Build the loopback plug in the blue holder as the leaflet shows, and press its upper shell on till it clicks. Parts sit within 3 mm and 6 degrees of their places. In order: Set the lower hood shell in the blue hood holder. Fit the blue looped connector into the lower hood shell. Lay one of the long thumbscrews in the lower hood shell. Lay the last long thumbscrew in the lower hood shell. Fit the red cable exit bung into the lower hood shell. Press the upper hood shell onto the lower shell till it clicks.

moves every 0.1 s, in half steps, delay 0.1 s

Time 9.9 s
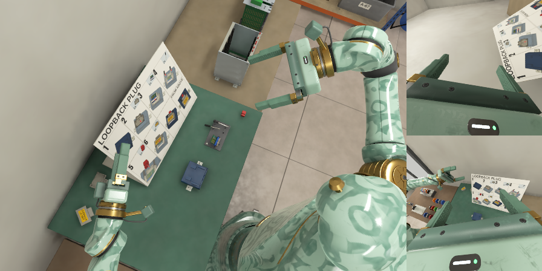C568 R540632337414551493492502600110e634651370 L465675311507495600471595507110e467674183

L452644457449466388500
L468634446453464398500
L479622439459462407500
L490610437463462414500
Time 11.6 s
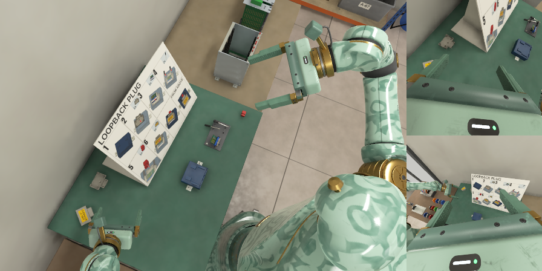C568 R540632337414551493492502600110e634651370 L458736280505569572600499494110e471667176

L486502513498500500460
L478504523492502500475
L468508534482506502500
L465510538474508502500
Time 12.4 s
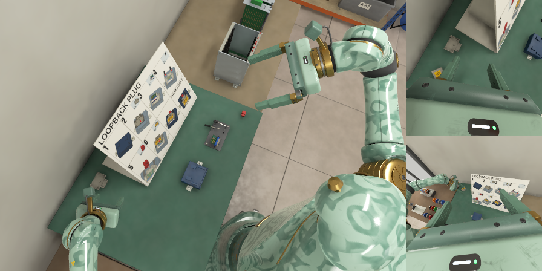C568 R540632337414551493492502600110e634651370 L447740291508584553599499486064e464681191

L438530563484520503500
L434540565500522502500
L443550556516520497500
L454560541523516495500
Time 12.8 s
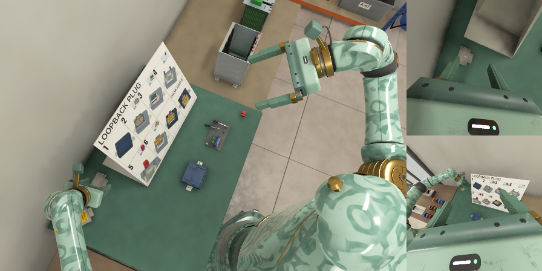C568 R540633337414551493493502600110e634651370 L436745303514588545596499473064e461688213

L470560521520510496500
L485548507512504499500
L496530501506500501500
L500516500
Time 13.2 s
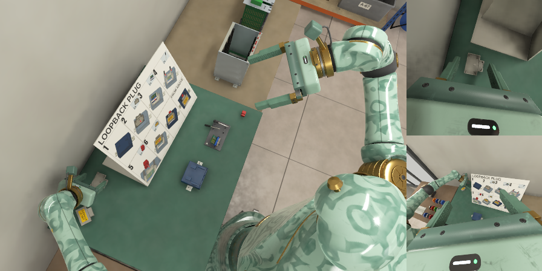C568 R540632337414551493492502600110e634651370 L430757309522581554593499464064e463696224

L500508498
hold
hold
hold
hold
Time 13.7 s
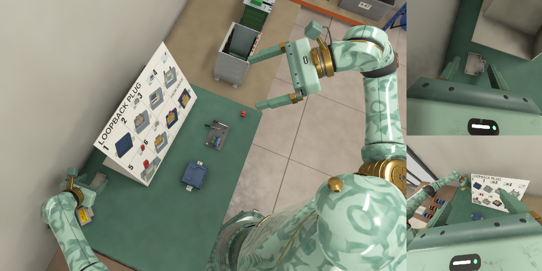C568 R540632337414551493492502600110e634651370 L430758309522581555593499464064e464697225

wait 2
R500500498500498500500
R497506495500494502500
R489516488500484502500
R481528480501474504500e495528505
R476536473500466508500e495536505
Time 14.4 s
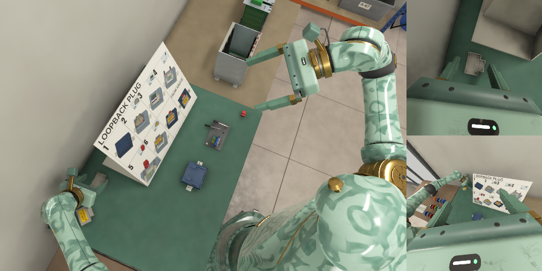C568 R539634336415551488487501599110e633653371 L430758309521581555593499464064e464697225

R474542467497460515500e495550505
R471544461493456522500e495566505
R471542461488456531500e492576502
R470538466484460540500e498586498
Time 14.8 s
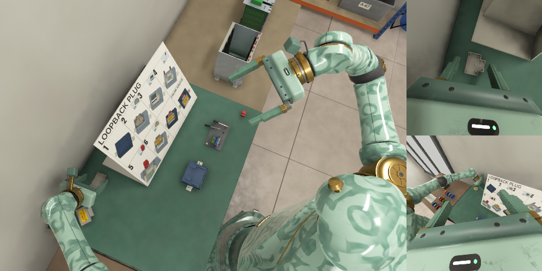C568 R533642329417542464460500592110e632663372 L430758309521581555593499465064e464697225

R470534476478468548500e503592493
R470530492472482551500e505596487
R468534515468500552500e512602479
R466546540466520548500e518602471
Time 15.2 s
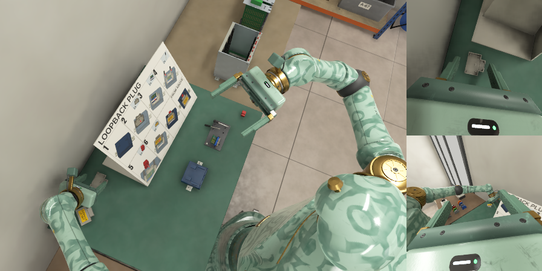C568 R527649325420508441440497580110e632682371 L430758309521581555593499465064e464697225

R465566565466538540500e525602464
R469594583469552527500e529598455
R475628593473564510500e534592450
R485662591479568490500e537584445
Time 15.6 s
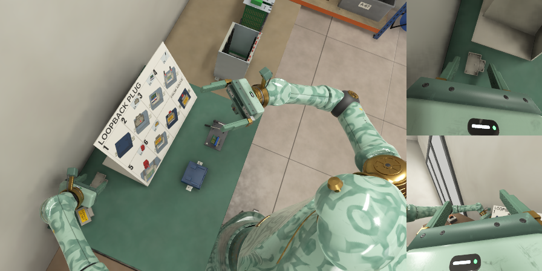C568 R520662337412472463461502592110e636702364 L430758309521581555593499464064e464697225

R499688580486566472500e539574442
R518704562491560459500e541564442
R535712537495552448500e541554444
R548704514498540443500e538542447
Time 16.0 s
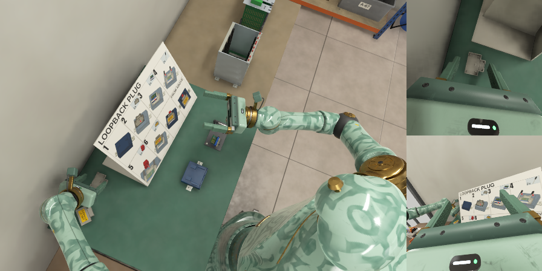C568 R519699354402485510508515599110e644718351 L430758309521581555593499465064e464697225

R556688496499528441500e534534452
R560662483500518445500e529526457
R556632475500510453500e523520466
R546596476500506463500e517512476
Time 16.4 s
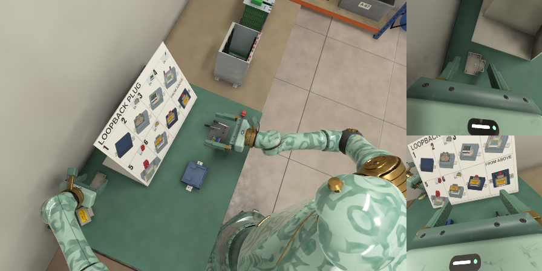C568 R529739355408524532534507594110e652726341 L430758309522581555593499464064e464697225

R533564481501504475500e511508483
R516530490499502488500e504504491
R505510497499500494500e502500498
hold
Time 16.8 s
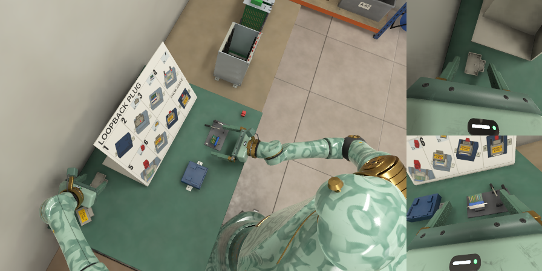C568 R536754351415540535538500593110e655728337 L430758309521581555593499465064e464697225

R500498500
hold
L504504501500502500500
L510514506498504500500
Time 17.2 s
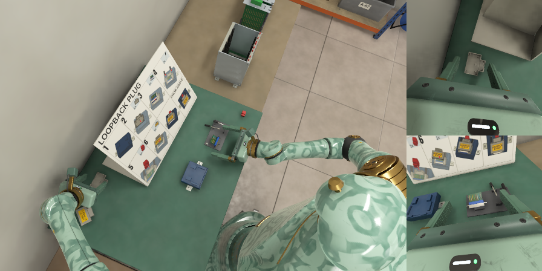C568 R536754351416541535538500593110e655728337 L430758309522581555593499464064e464697225

L514524509
L512526510498502500500
L510524506
L504516501
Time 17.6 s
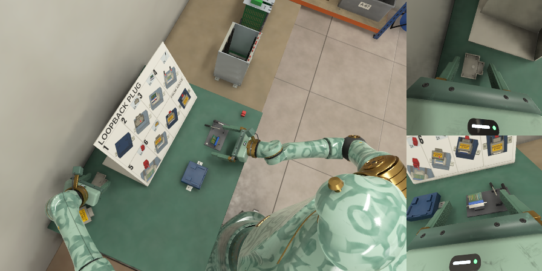C568 R536754351416541535538500593110e655728337 L432763311523582553593499462064e465699227

L502510500
L500506500
L500506500
hold
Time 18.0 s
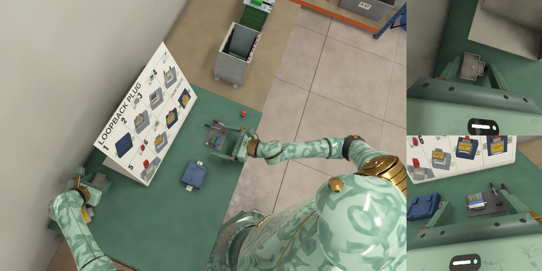C568 R536754351416541535538500593110e655728337 L432766311523582553593499462064e465700228

hold
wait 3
R500498500500500500460 L500500498498500500481
R500498500500500500460
R500498500500500500460 L500498500500500500500
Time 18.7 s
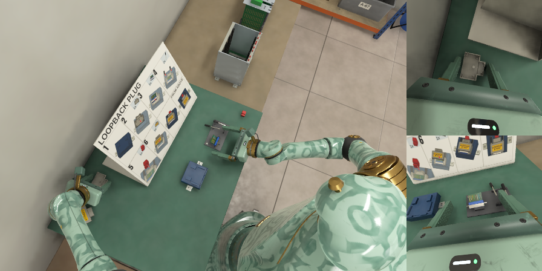C568 R536754351416541535538500593089e655728337 L432766311523582553593499462049e466700229

R500500500500500500475
hold
L502500500500500500493
L502494498500502500504
L503484495
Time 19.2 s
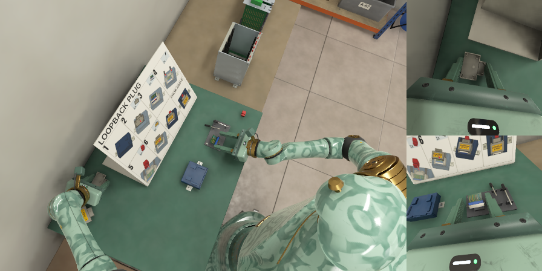C568 R536754351416541534538500593049e655728337 L432766311523582553593499462049e466700229

R498500500500500502500 L510472488496510501500
R491502504501500504500 L520466477493522504500
R489506506501500504500 L528466469489534506500
R493508506 L534472466487538507500
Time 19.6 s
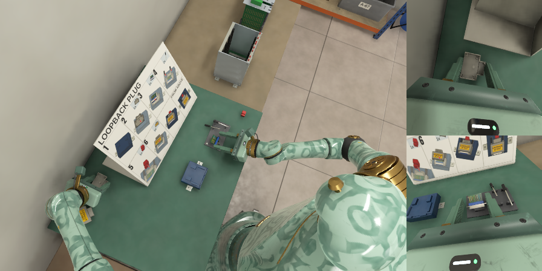C568 R535754352415540534538500593049e654729336 L434761308526583549589499455049e464698226

R498508502 L538478467487538507500
R500506500 L540482469490538508500
R502504498 L540486469490540508500
R502502498 L541490473492540508500
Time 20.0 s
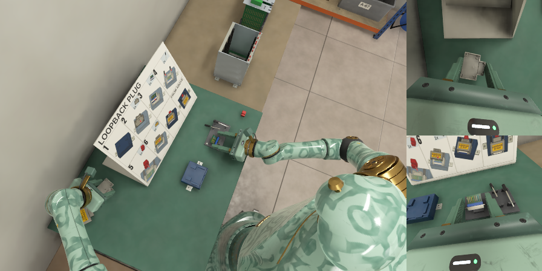C568 R534756353415539535538500593049e653729336 L441756301532589534575499433049e462694222

R500500500 L542490475492538510500
L543490474492538510500
L544492476494538510500
L542494478494538510500
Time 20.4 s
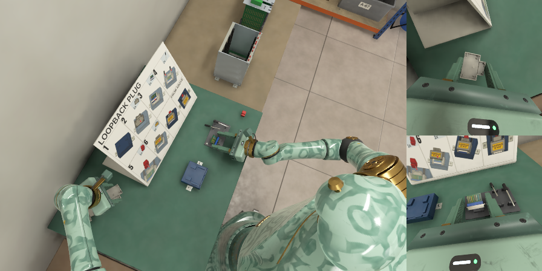C568 R534757353415539535538500593049e653729336 L450754295533592520553499415049e462692219

L543494480496540509500
L543494482496540509500
L543494482498538509500
L542496485497538507500
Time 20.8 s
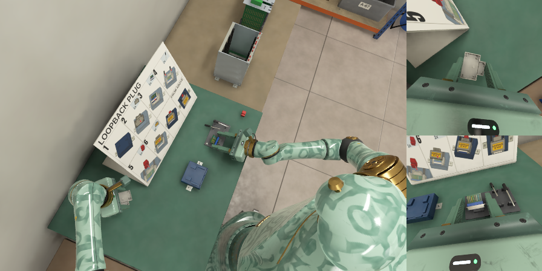C568 R534757353415539535538500593049e653729336 L458753291530595508527500404049e461691217

L542496487497540507500
L545496490499540506500
L545496490499540506500
L543498491499538504500
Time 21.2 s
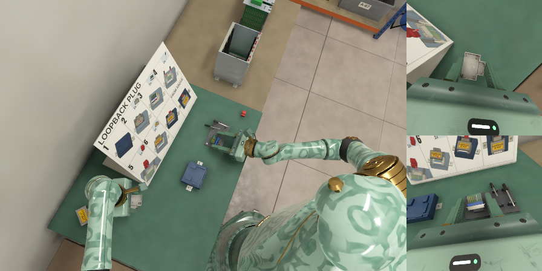C568 R534757353415539535538500593049e653729336 L467752288526597499499499400049e461691217

L541498493500540502500
L542498495500540500500
L542498497500540500500
L543498499500540500500
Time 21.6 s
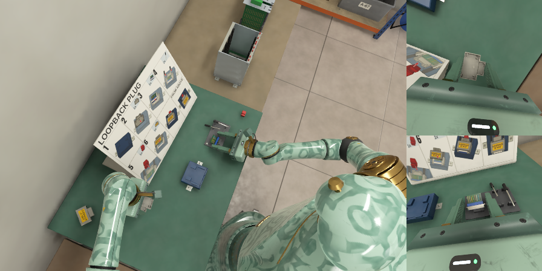C568 R534757353415539535538500593049e653729336 L476752287523597492471500404049e462692218

L541498501500540500500
L541498501498538498500
L542498503497538497500
L540498506497540497500
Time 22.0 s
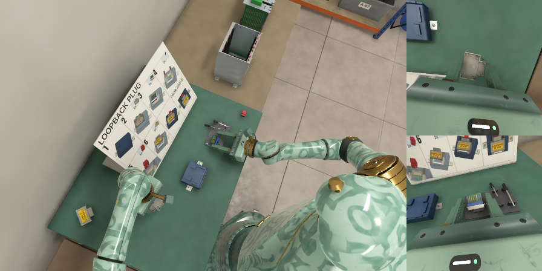C568 R534757353415539535538500593049e653729336 L484751287520597486445499417049e462693223

L539498508497540497500
L539500508495538495500
L539500510493538495500
L537500512493538495500
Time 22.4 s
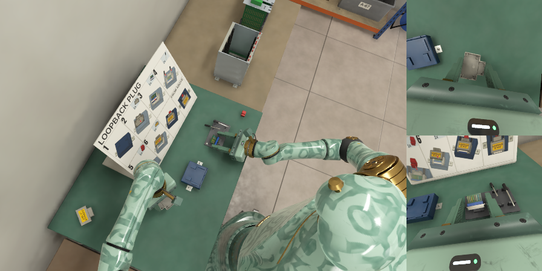C568 R534757353415539535538500593049e653729336 L492751288518596478423500436049e463694230

L538498516493538495500
L536500517491538496500
L537500519491538496500
L535500521491538496500
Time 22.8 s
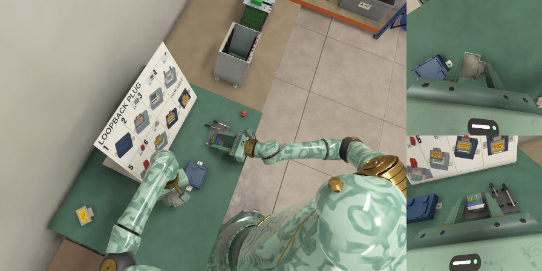C568 R534757353415539535538500593049e653729336 L499751291515594469410500456049e466695241

L534500525489538496500
L535502527487538497500
L535502529487538499500e537502568
L533502530488538501500e541500567
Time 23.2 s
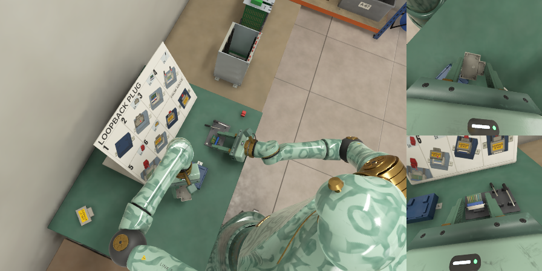C568 R534757353415539535538500593049e653729336 L506752296507591458401500483049e471694255

L532502534488536501500e544484570
L530504536488536501500e551478573
L529506541488536501500e557476572
L526510543486538503500e567478571
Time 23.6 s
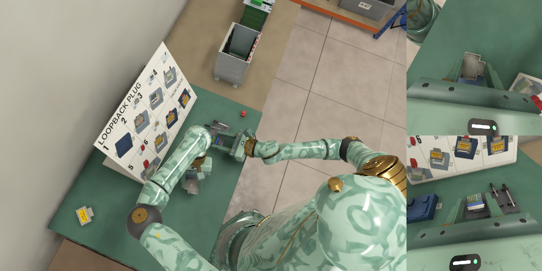C568 R534756353415539535538500593049e653729336 L513752304493586449401500514049e481692270

L522512542489532505500e567484561
L516514537495522503500
L510514527498512500500
L505510513500506500500
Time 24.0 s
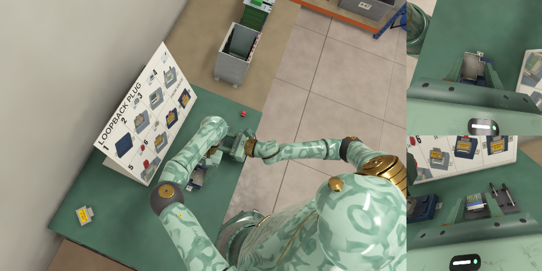C568 R534757353415539535538500593049e653729336 L518755313479581445406500535049e494689282

L501506504
hold
hold
hold
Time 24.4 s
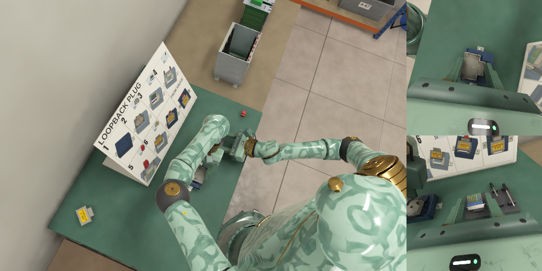C568 R534757353415539535538500593049e653729336 L518756315478581445407500538049e497690284

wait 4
R500500500500500500477 L496504499500502500500
L489508498498504500500
L491510498
L496508499500502502500
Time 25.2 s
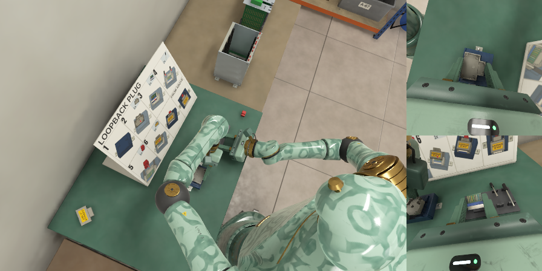C568 R534757353415539535538500593036e653729336 L517758314477580445408500539049e497691283

L500506498
L500506498
hold
hold
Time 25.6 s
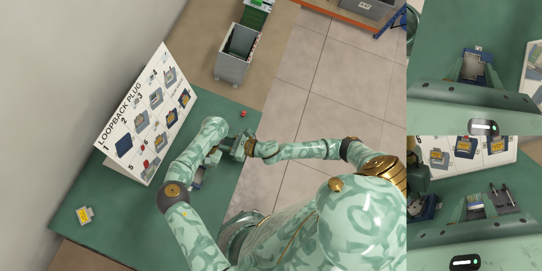C568 R534757353415539535538500593036e653729336 L517759314476580445408500540049e497692283

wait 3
L502500500500500500510
L502500500500500500508
hold
hold
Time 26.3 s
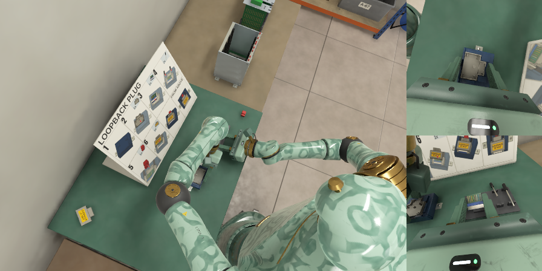C568 R534757353415539535538500593036e653729336 L517759314476580445408500540058e497692283

L500494498
L496484493
R500492498 L484476473500506500500
R500482498 L465468444502516500500e435462467
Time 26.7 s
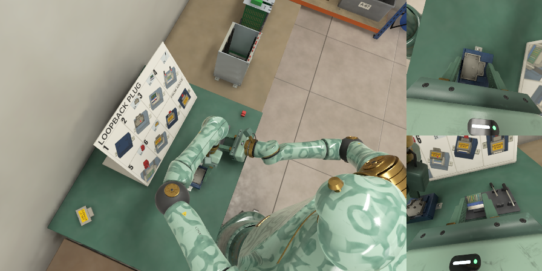C568 R534757353415539535538500593036e653729336 L517758314476580445408500540057e496691283

R494462489497502495500 L443470425502526500500e417460447
R485440470492502483500 L425476420500530500500e416472432
R474438444490500472500 L414486423498530500500e424486424
R465454422486498466500 L407490430500530500500e429480419
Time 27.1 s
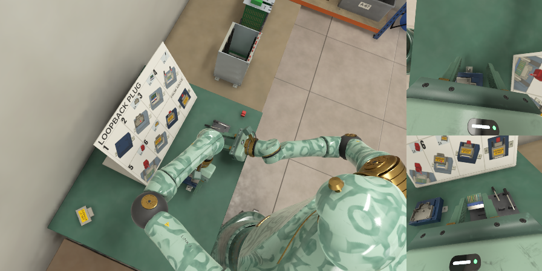C568 R533749350417544534539501592036e650728339 L506752300468581451416499554057e481685273

R460472409486498464500 L402492435500530500500
R458486401486498462500 L399494440500530500500
R458498403488498464500 L394496447498528500500
R462510408489500468500 L392498454500526500500e464520393
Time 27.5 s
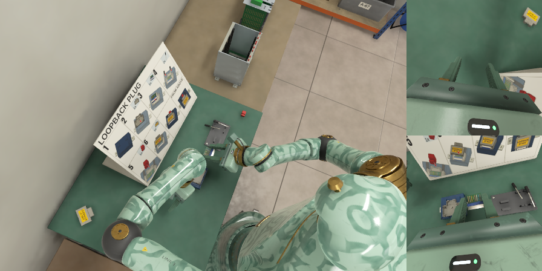C568 R525743333431567528538501593036e628733336 L486751287459581459429500571057e467682254

R470518427493500475500 L391500460500524502500e475528395
R481526451495500485500 L390500465500520502500
R493524477 L387502471500518502500
R499516494 L385502478500516502500
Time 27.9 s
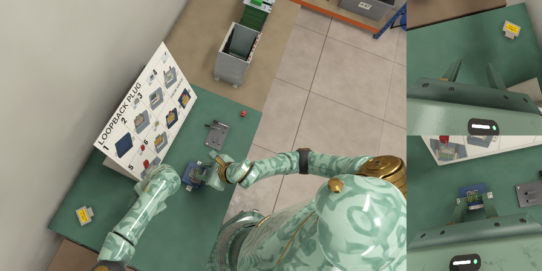C568 R518747317444580523538500593036e611736325 L463751279453581466442500582057e461687233

R502508500 L384506484500514502500
L384510493502510502500e504518464
R500500500 L390514503502508502500
R500500500500500498500 L398518512
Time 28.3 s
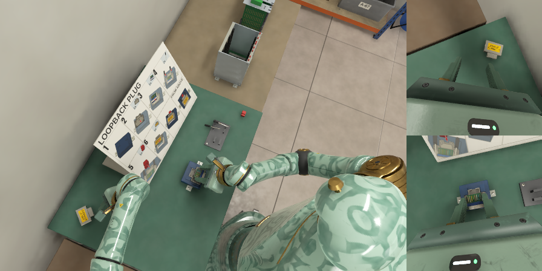C568 R518749316444580523538500593036e611736325 L439752275450581471450501587057e461690221

L420522517
R500498500500500500500 L449524517502502502500
L474522514
L492516508
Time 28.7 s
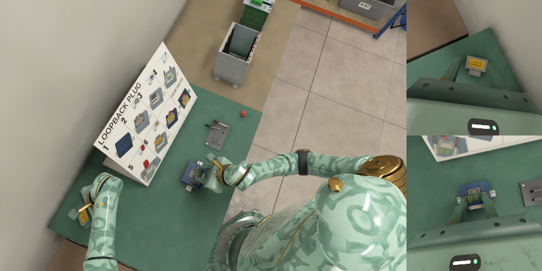C568 R518749316445580522538500593036e610736325 L422757278449581471452501587057e462693224

hold
L502502502
hold
hold
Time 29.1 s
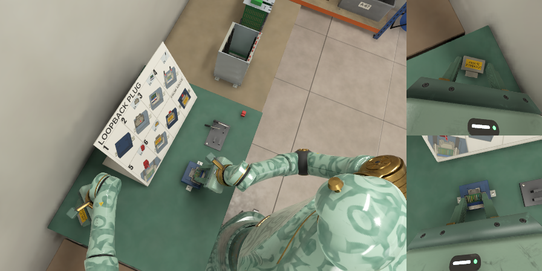C568 R518749316445580523538500593036e610736325 L421759279449581472452500588057e462694225

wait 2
R502514500500500502500
R504524499499502504500
R504522499
R502512500
